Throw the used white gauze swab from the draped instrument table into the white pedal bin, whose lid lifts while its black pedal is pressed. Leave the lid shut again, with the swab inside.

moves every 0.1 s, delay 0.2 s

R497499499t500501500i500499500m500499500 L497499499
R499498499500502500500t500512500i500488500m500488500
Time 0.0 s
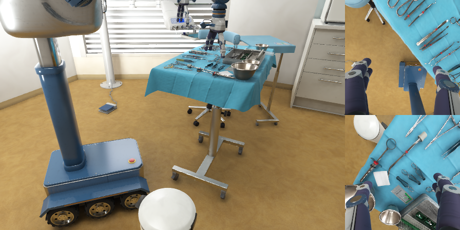C529 R551560511500600500471500596126t500425646i512574647m488574647e480459489 L518539618500600500529500404126t500575645i512426647m488426647e441450594

R500499497500505500500
R501499494500508500500t500511499i500489499m500489499
R501498493500510499500t500507499i500490499m500490499
R500497493500510499500t500506500i500489500m500489500
R500497492500511500500t500506500i500488500m500488500
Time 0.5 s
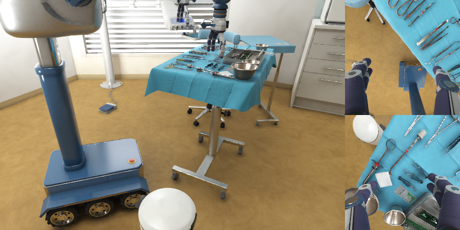C529 R552560509500600500479500598105t500438646i512560647m488560647e480460488 L518539618500600500529500404126t500575645i512426647m488426647e441450594

R501498492500511500500t500506500i500488500m500488500
R501499493500511500500t500507500i500488500m500488500
R501499493500511500500t500508500i500488500m500488500
R500498492500511499500t500509500i500488500m500488500
R500498492500511499500t500509500i500488500m500488500
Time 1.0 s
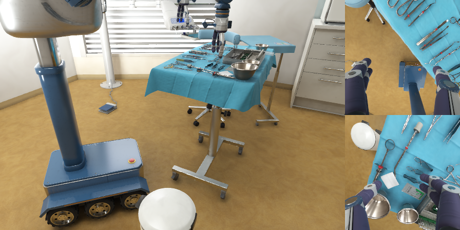C529 R554560506500600500500500600078t500447646i512543647m488543647e481460485 L518539618500600500529500404126t500575645i512426647m488426647e441450594

R500498493500511500500t500509500i500488500m500488500
R500498493500511500500t500509500i500488500m500488500
R501498493500511500500t500511500i500495500m500495500
R501498493499511500500t500512500i500495500m500495500
R500498492499511500500t500512500i500497500m500497500
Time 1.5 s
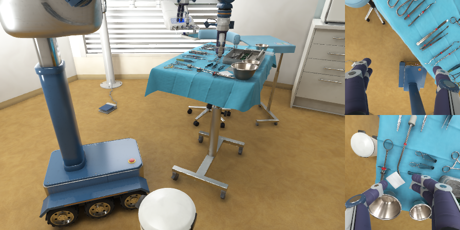C529 R556559502500600500521500598048t500461646i512526647m488526647e482461483 L518539618500600500529500404126t500575645i512426647m488426647e441450594

R500498492500511500500t500502500i500499500m500499500
R500498492500511499500t500506498i500493498m500493498
R500499493500510499500t500505500i500499500m500499500
R500498493500511500500t500509498i500495499m500495499
R500498492500511500500t500515495i500490497m500490497
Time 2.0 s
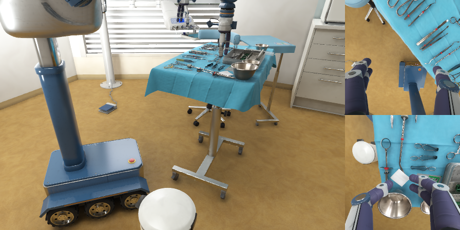C529 R558559499500600500541500591031t500473645i512521646m488521646e483462481 L518539618500600500529500404126t500575645i512426647m488426647e441450594

R500499492500511500500t500502500i500499500m500499500
R499499492500510500500t500497502i500504501m500504501
R498499493499508500500t500493503
R498498495499506500500i500505501m500505501
hold
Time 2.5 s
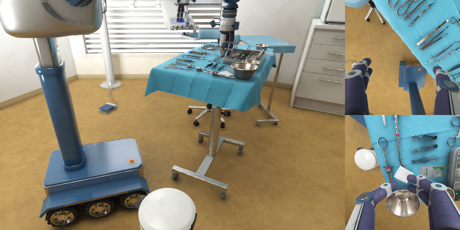C529 R559559495500600500558500582022t500479645i512519646m488519646e484463479 L518539618500600500529500404126t500575645i512426647m488426647e441450594

hold
R495501498500500500500
hold
hold
R495506498
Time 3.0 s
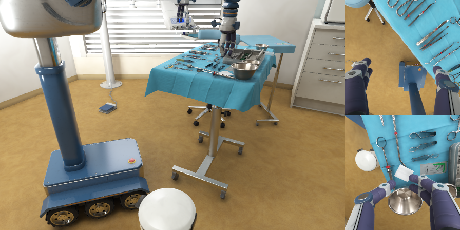C529 R560559495500600500561500579028t500477645i512522646m488522646e484463478 L518539618500600500529500404126t500575645i512426647m488426647e441450594

R496516497
R497525495
R498528494500500501500
R498525495
R497523495
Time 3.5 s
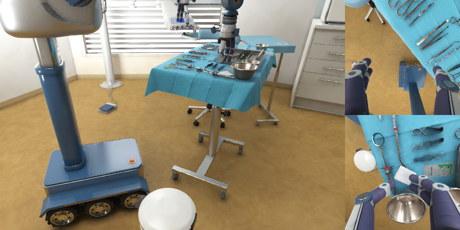C529 R560567494499600500561501579028t500477645i512522646m488522646e485467478 L518539618500600500529500404126t500575645i512426647m488426647e441450594

R496515496
R494506497
hold
hold
hold
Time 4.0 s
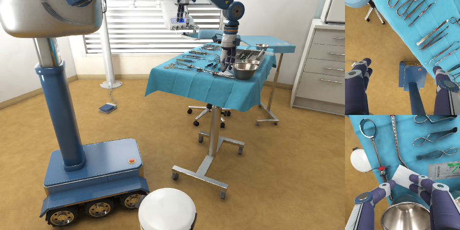C529 R562574493500600500561500580028t500477645i512522646m488522646e488475478 L518539618500600500529500404126t500575645i512426647m488426647e441450594

hold
hold
R490501498
hold
hold
hold
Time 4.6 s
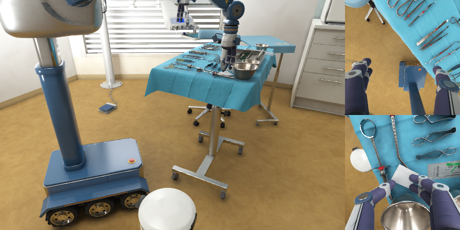C529 R562574493500600500561500579028t500477645i512522646m488522646e488474478 L518539618500600500529500404126t500575645i512426647m488426647e441450594

R491504497
R491505497
R490506497
R490507498
R491508498
R491508498
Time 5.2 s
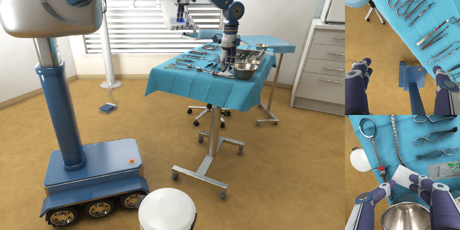C529 R562575493500600500561500580028t500477645i512522646m488522646e488475478 L518539618500600500529500404126t500575645i512426647m488426647e441450594

R490508498
R490508497
R490508497
R490508497499500502500
R490502498500500501500
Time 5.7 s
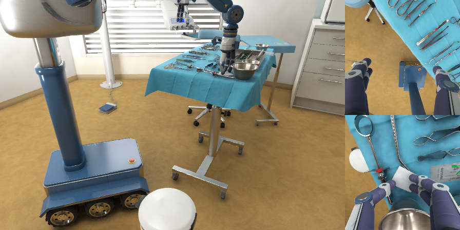C529 R562578493500600500561500580028t500477645i512522646m488522646e488477478 L518539618500600500529500404126t500575645i512426647m488426647e441450594

R490502498500500501500i500502501
hold
R490502497499500502500
hold
hold
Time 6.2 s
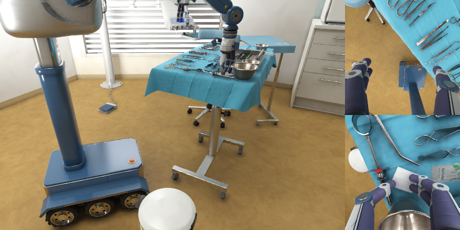C529 R562578493500600500561500580028t500477645i512522646m488522646e488477478 L518539618500600500529500404126t500575645i512426647m488426647e441450594

R490503498t500503500i500497500m500497500
Rt500504500i500495500m500496500
Rt500504500m500496500
Rt500504500i500495500m500496500
Rt500504500i500495500m500496500
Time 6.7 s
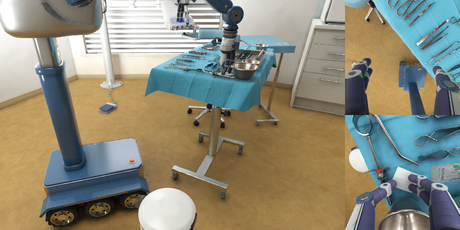C529 R562578493500600500560500580022t500480645i512519646m488519646e488477478 L518539618500600500529500404126t500575645i512426647m488426647e441450594

Rt500504500i500495500m500496500
Rt500504500i500495500m500496500
Rt500504500i500495500m500496500
Rt500504500i500495500m500496500
Rt500504500i500495500m500496500
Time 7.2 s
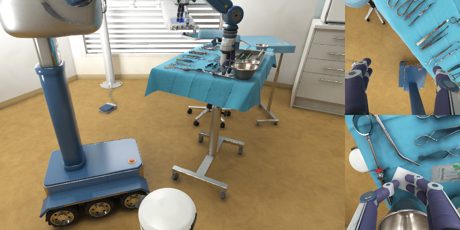C529 R562578493500600500560500580011t500486645i512512647m488514646e488477479 L518539618500600500529500404126t500575645i512426647m488426647e441450594

Rt500504500i500495500m500496500
Rt500504500i500495500m500496500
R490503498t500504500m500495500
R490504498t500504500m500495500
Rt500503499i500497499m500497499
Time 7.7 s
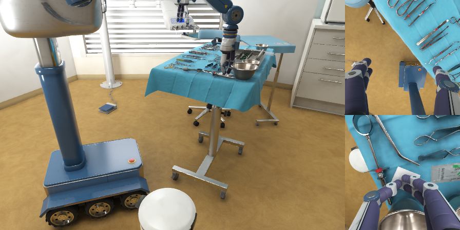C529 R562578493500600500561500580000t500491645i512506647m488508646e488477478 L518539618500600500529500404126t500575645i512426647m488426647e441450594

Rt500511495i500491496m500492496
Rt500518490i500484492m500486493
Rt500521488i500482491m500484492
R490502497m500486493
R490496498t500518489 L497498499
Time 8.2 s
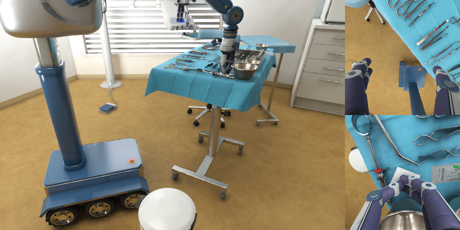C529 R562578493500600500560500580000t500497644i512502646m488503645e489477479 L518539618500600500529500404126t500575645i512426647m488426647e441450594

R489487499i500486492 L497497499
R488476500 L496496499499500499500
R488467498499502501500 L496495499
R486462489498504503500t500516490 L496494499499499499500
R483463478497507505500t500510494i500492495m500493496 L496494498499499499500
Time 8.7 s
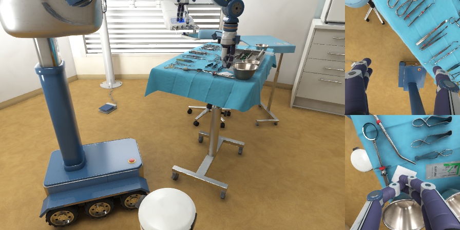C529 R561570493500600500561500579000t500498643i512501646m488502645e487472478 L518538618500600499529499404126t500575645i512426647m488426647e441449594

R480470466496511506500t500504497i500497498m500498499 L496495498499500499500
R476480456495514508500t500498500i500501500m500503501 L496495498499500499500
R475493454494515509500t500498500i500501500 L496495499499499499500
R475501454493515509500 L497496499499499499500
R476513457492514508500 L497496499499500499500
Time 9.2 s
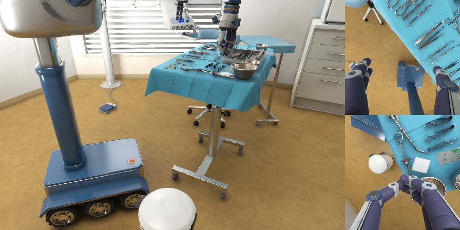C529 R553554478491599495574511566000t500496644i512503646m488504645e482459470 L517535618502600497530497405126t500575645i512426647m488426647e439447595

R475522459492514508500 L497495499499500499500
R475531465492512508500 L497495499499499499500
R476536470492509507500 L496495499499499499500
R476539475493507506500 L496495499499500499500
R476541479494506505500m500500501 L497495499499500499500
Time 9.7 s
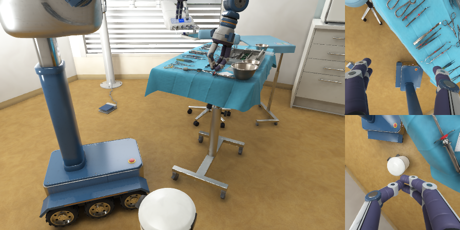C529 R541565457473595486584530544000t500495644i512503646m488505645e484462458 L517533617503600495531494405126t500575645i512426647m488426647e438446595

R476542481494505504500 L497495499
R475544482495504504500m500499500 L496495499499499499500
R474543484495503504500 L496495499
R474541485494502503500 L496495499499500499500
R472542485494501503500 L496496499499500499500
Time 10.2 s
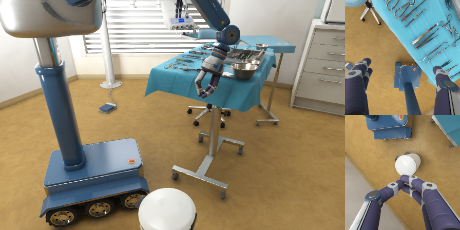C529 R528589447462591480585542533000t500495644i512503646m488504646e488476455 L517531617505600493532492406126t500575645i512426647m488426647e436444596

R471541485494501503500i500499500 L497496499499499499500
R470540484494501503500 L497495499499499499500
R469539485493500503500 L497494499499500499500
R468538485492499503500t500501500 L496495499499500499500
R466537485492498503500 L496495500499499499500
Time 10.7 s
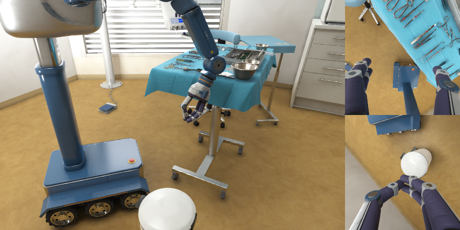C529 R514613439456585471582551526000t500495644i512503646m488504646e491492457 L516529617507599491533490406126t500575645i512426647m488426647e435443596

R466536486492498502500 L496495500499499499500
R465536486492497502500 L497495499
R464534487491496503500 L497495499499500499500
R462534487490495503500 L497495499
R462533489491494501500 L497496499499499499500
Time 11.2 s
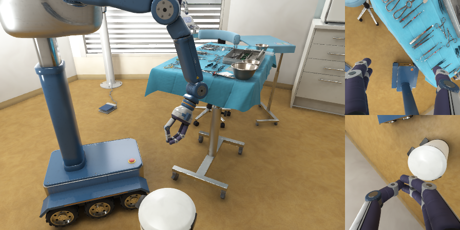C529 R496634431452577457577560521000t500495644i512503646m488504646e490511461 L516527617508599490533488406126t500575645i512426647m488426647e433442597

R461533492491493501500 L497495499499499499500
R460533495490492501500 L496495499499500499500
R459534498490490500500 L496495499499500499500
R460532503491489498500 L497495499499499499500
R460532508491487496500 L497495499499499499500
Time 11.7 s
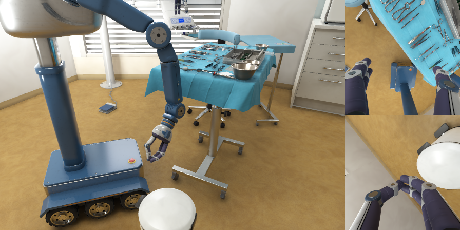C529 R475654427456565438573566518000t500495644i512503646m488504646e482533468 L515525617510599488533485407126t500575645i512426647m488426647e432440597

R461531515492486494500 L497495499
R463529522495486493500 L497495499499500499500
R470523524497488493500 L497495499499500498500
R476518523499490493500 L497496500
R485509515500494495500
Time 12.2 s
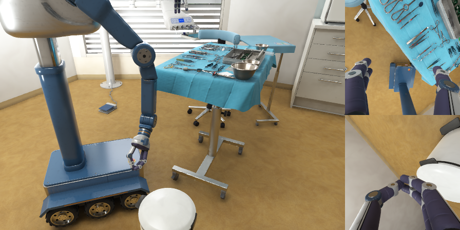C529 R456671435479558421573563527000t500495644i512503646m488504646e465555480 L515523616512598486534483407126t500575645i512426647m488426647e430439598

R494502505t500501500 L497499499
hold
Rt500502500i500498500
hold
R499497499500500499500
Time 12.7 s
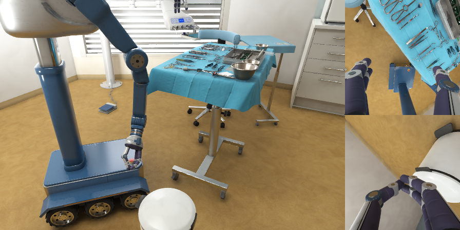C529 R451676440488558420574560532000t500495644i512503646m488504646e456561484 L515522616512598486534482408126t500575645i512426647m488426647e429438598

Ri500498499
Rt500501500i500499499 L497498499
L496498499
Rt500501499
hold
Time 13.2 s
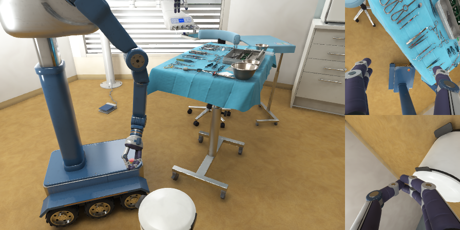C529 R451676440488558420574559532000t500495645i512503646m488504646e457561484 L515522616512598486534482408126t500575645i512426647m488426647e429438598

hold
R508490489500504503500t500500499i500500499
R517482479501508506500t500493500i500506500m500506500
R525474475503510507500t500485502i500514501m500513501
R532468475504512507500t500483501i500513500m500514500
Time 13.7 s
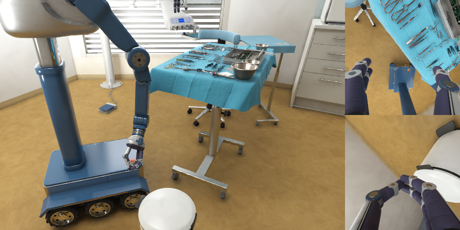C529 R454673437483558420574561529000t500495644i512504646m488504646e459559483 L514522616513598486534482408126t500575645i512426647m488426647e429438598

R537464480506514505500t500487501i500514500m500513500
R538463487508513504500i500509500m500508500
R538462494509511502500
R537462499509510500500
R537462503509508499500
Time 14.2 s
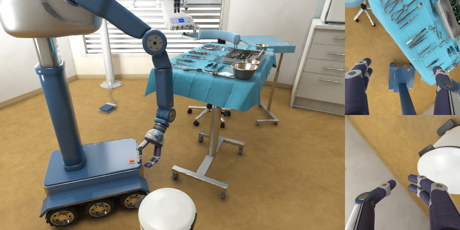C529 R473657428460564435573566520026t500477645i512521646m488521646e478541472 L515522616512598486534482408126t500575645i512426647m488426647e429438598

R536462506509507499500
R536462509509506498500
R533463510509505497500
R533461511509504497500
R533459512508503497500
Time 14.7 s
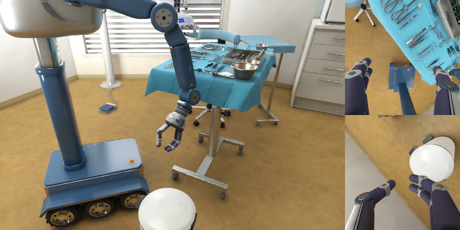C529 R494637432454576454577560522028t500477646i512522646m488522646e489518464 L515522616512598486534482408126t500575645i512426647m488426647e429438598

R530460512507502497500
R529460512507501497500
R528459512507501497500
R527457512506501497500
R526456512506500496500
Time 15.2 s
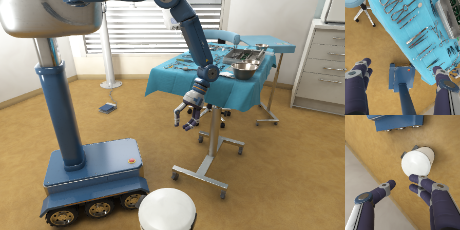C529 R512616440457585469582551528028t500477646i512522646m488522646e491498459 L515522616512598486534482408126t500575645i512426647m488426647e429438598

R525455513505499496500
R522456512505498497500
R522455513505498496500
R520454513504497496500
R519454514504496496500
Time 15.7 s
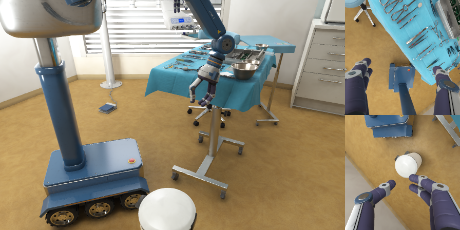C529 R528593449464591479584541535028t500477646i512522646m488522646e489480457 L514522616512598486534482408126t500575645i512426647m488426647e429438598

R519455516505496495500
R519455519505495495500
R519457522506493495500
R519461525506491494500 L498499500
R519468530506490493500
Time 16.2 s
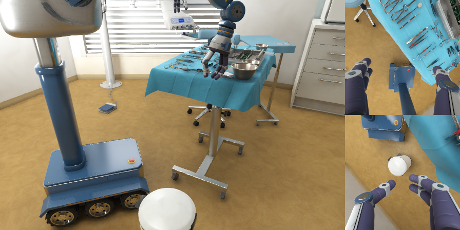C529 R540568459474595485584530546028t500477646i512522646m488522646e485466459 L514522616512598486534482408126t500575645i512426647m488426647e429438598

R520473535507488492500
R519484539507486492500
R518495540507486492500
R516505539506487492500
R512511534505488493500
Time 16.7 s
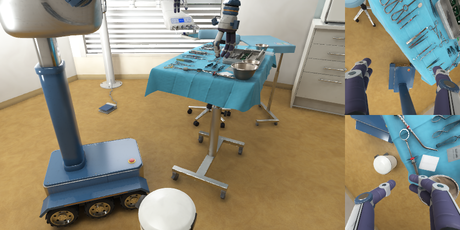C529 R553555479490599493573512567028t500477646i512522646m488522646e482459468 L515522616513598486534482408126t500575645i512426647m488426647e429438598

R507514526504491495500
R502512516503495497500
R499507507
hold
R496500498500500500500
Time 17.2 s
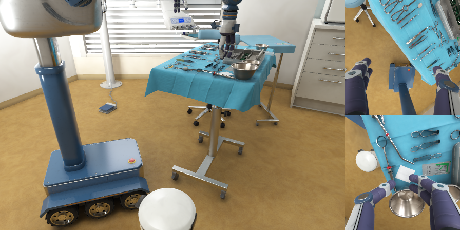C529 R559561494499600500561501579028t500477646i512522646m488522646e484464478 L515522616512598486534482408126t500575645i512426647m488426647e429438598

R496499497
hold
hold
hold
hold
R495500498
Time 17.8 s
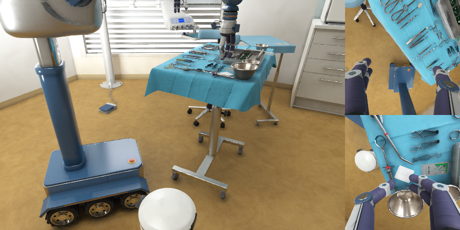C529 R560561494500600500561500579028t500477646i512522646m488522646e484464478 L515522616512598486534482408126t500575645i512426647m488426647e429438598

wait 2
R496506497
R496513496
R497518496
R497520496
R497521496
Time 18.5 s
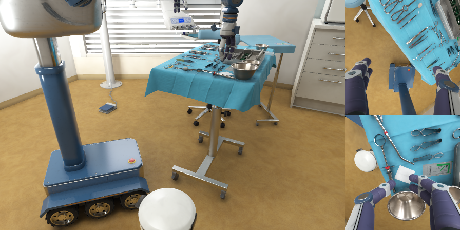C529 R560564494500600500561500579028t500477646i512522646m488522646e485466478 L515522616513598486534482408126t500575645i512426647m488426647e429438598

R497521495500500501500
R496518495
R494515496
R493509497
hold
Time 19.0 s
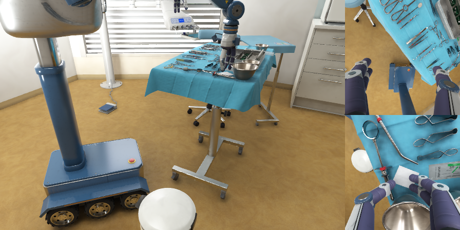C529 R561575492499600500561501579028t500477646i512522646m488522646e488475478 L515522616513598486534482408126t500575645i512426647m488426647e429438598

hold
hold
hold
hold
hold
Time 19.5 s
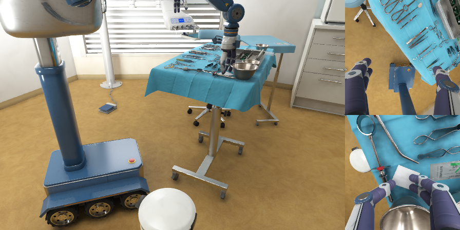C529 R562576492500600500561500579028t500477646i512522646m488522646e488476478 L515522616512598486534482408126t500575645i512426647m488426647e429438598

R490505498
R490507498
R489508497
R490508497
R490508497
R489508498499500502500
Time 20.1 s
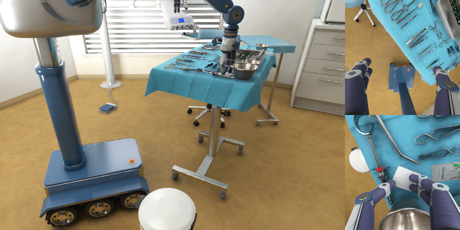C529 R562578492500600500561500579028t500477645i512522646m488522646e489477478 L515522616512598486534482408126t500575645i512426647m488426647e429438598

R489503497 L497499499
R489503497
hold
hold
hold
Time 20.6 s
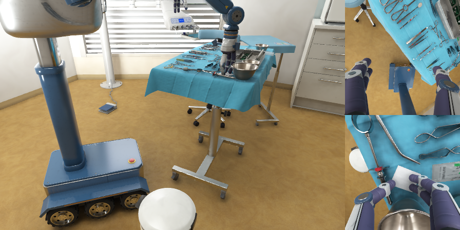C529 R562579492500600500561500579028t500476646i512522646m488521646e489478478 L515522616512598486534482408126t500575645i512426647m488426647e429438598

hold
hold
hold
R489505498
hold
hold
